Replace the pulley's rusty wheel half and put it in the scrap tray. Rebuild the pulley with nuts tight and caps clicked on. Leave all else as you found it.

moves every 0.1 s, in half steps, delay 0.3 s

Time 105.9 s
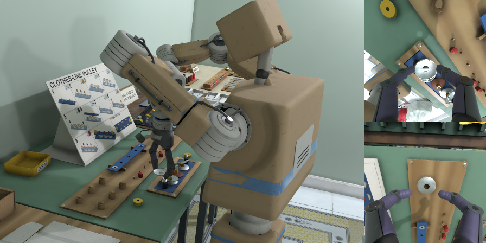C518 R487646657500600500595500469052t500465633i500534633e540561650 L495644556504600504444499583043t500531646i500471646e468548512

R514480471 L497484492492504508500
R524482443 L488492477497510503500e503486484
R532488420 L476504466499514502500t500488497i500517495e489490465
R538496405 L470510459500518500500
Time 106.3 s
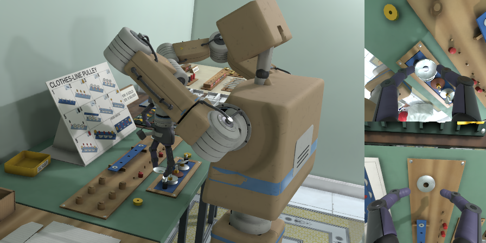C518 R488644656500600500595500468061t500461639i500539639e541559650 L495641556500600501444500583043t500531646i500471646e471547513

R539500399 L477520466500514500500
R540502397 L488534482
R541502398 L496542494499502502500
R541502398 L501544498
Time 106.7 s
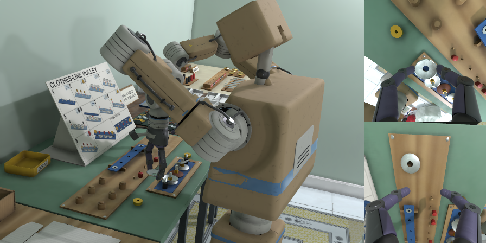C518 R494642639499600501595501468062t500461640i500539640e545555652 L489642549500600500454500589043t500531646i500471646e469545508

R542502396 L503536499
R540504395e475490461 L503524499
R540504397 L503514499
R539504404
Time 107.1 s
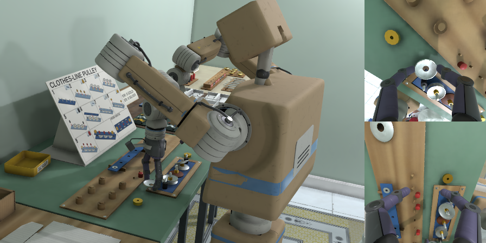C518 R503642617499600501595501468062t500460640i500539640e543554649 L488651548500600499455500590043t500531646i500471646e466550509

R531506422
R521508450
R511508474
hold
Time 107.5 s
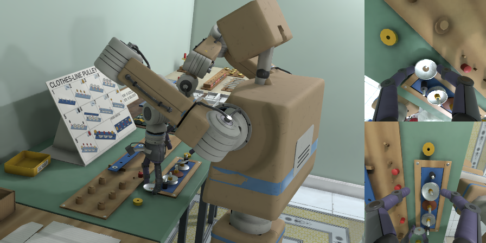C518 R511642596499600501595501469062t500460640i500539640e537553640 L488653548499600500455500590043t500531646i500471646e465553511

hold
hold
hold
hold
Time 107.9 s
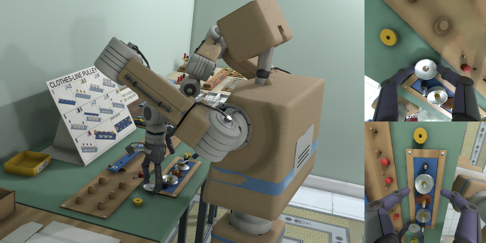C518 R512643591500600500595500468062t500460640i500539640e535553635 L488653548499600500455500589043t500531646i500471646e465553511

R504502502
L504500502
hold
R502502501 L503502499
hold
R503502499500502500500 Lt500492499i500512497
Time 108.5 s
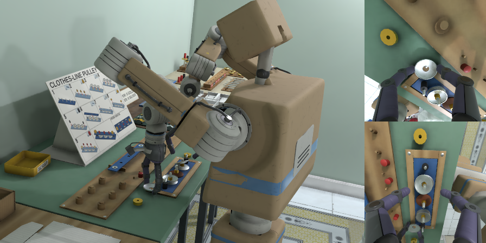C518 R513643592500600500595500468062t500460640i500539640e535554636 L489653548499600500455500589043t500531646i500471646e465553511

R503504499500512500500 Lt500498499i500504499
R500506500500520500500 Lt500501500i500499500
R500506500500528500500 Lt500503500i500497500
R500506500500534500500 Lt500505500i500494500
R500508500499538502500 Lt500507500i500491500
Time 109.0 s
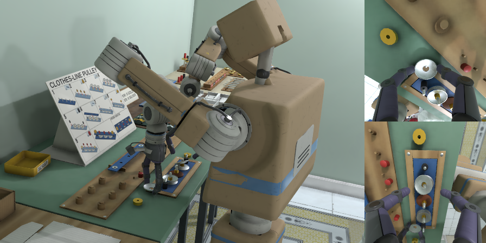C518 R513643592500600500594500465062t500460640i500539640e535554636 L489653548499600500455500589045t500532646i500471646e465553511

R500508500499538502500 Lt500504500i500493500
R500508500500536500500 Li500496500
R500508500500536500500 L503496499i500499500
R500510500500534500500 L503476499
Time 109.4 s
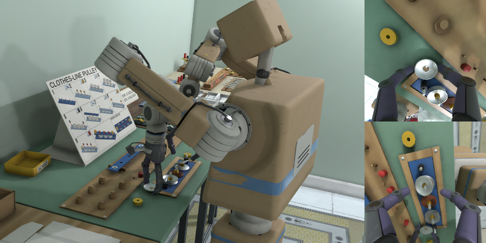C518 R512644592500600500582500443062t500460640i500539640e534556637 L489653548499600500455500589056t500537646i500465646e465553511

R503516499500530500500 L502456501500498500500
R503528499500518500500e494512498 L504448502500494500500
R503536499 L507454503500490500500
R500532500 L515472506500478500500
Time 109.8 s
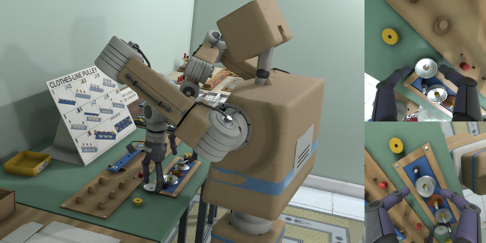C518 R512646592500600500565500424062t500460640i500539640e533558637 L489650548499600500455500589061t500539646i500462646e466551510

R500520500 L521494511500466500500
R502510501 L524502515500462500500e511496520
L524502515501462498500e511496520
L522502514501462498500
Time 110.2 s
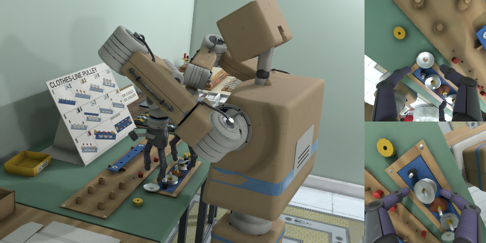C518 R512652592500600500558500419062t500460640i500539640e532562637 L490641549499600500447500585061t500539646i500462646e469545507

L523504512500462500500
L521504511500466500500
L518502510500474500500
L509502504500486500500
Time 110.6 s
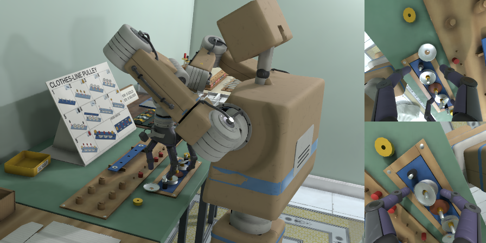C518 R512653592500600500558500419062t500460640i500539640e531562637 L495641552500600500425500567061t500539646i500462646e471545511

hold
hold
R504502495
R506504492
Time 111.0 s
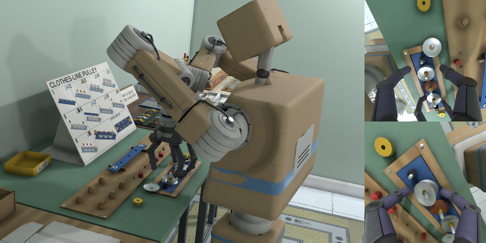C518 R512653592500600500558500419062t500460640i500539640e531562637 L498641554500600500414500551061t500539646i500462646e472546515

R506504492
R506502492
R505500493
R504498495
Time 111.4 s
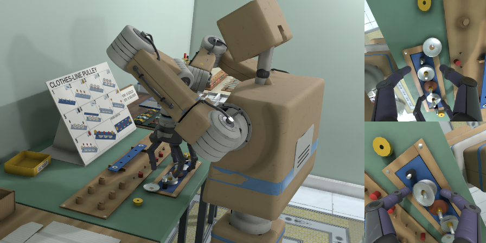C518 R512653591500600500558500419062t500460640i500539640e531562636 L498641554500600500414500551061t500539646i500462646e472546515

R503496499
R503496499
R502496501
R501496503
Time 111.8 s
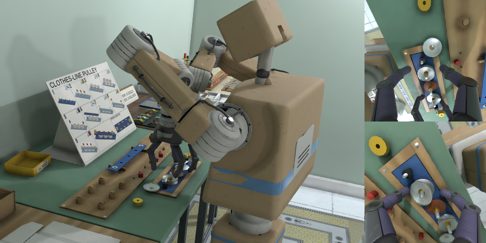C518 R513653590500600500558500419062t500460640i500539640e531562635 L498641554500600500414500551061t500539646i500462646e472546515

R498498506
R495500507
hold
hold
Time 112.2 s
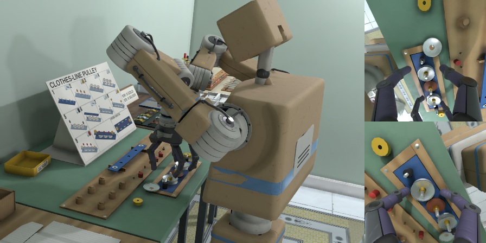C518 R513652590500600500558500419062t500460640i500539640e531561636 L498641554500600500414500551061t500539646i500462646e472546515

hold
Lt500502501i500498501
Lt500510502i500490502
Lt500523502i500477502
Lt500528500i500470500
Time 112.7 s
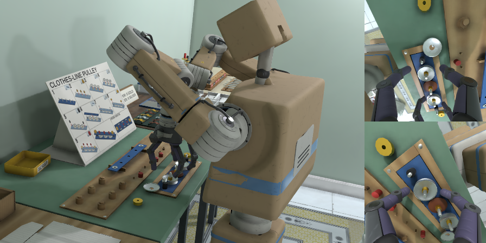C518 R512652591500600500558500419062t500460640i500539640e532561636 L498641554500600500414500551061t500539646i500462646e472546515

Lt500524498i500475498
Lt500513497
hold
hold
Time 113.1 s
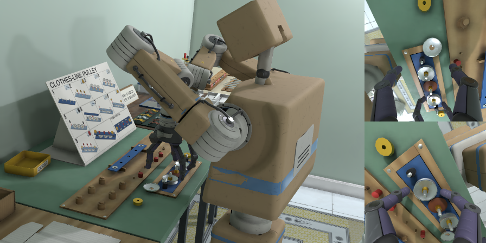C518 R512652591500600500558500419062t500460640i500539640e532561636 L498641554500600500414500551114t500566648i500435649e472546515

Lt500501500
R502492501t500504495i500495494 Lt500488500i500511499
R502474501t500505494 L502500501502498501500i500511500
R496466514500496500500i500497495e523456503 L505502504502496501500t500489499i500511499
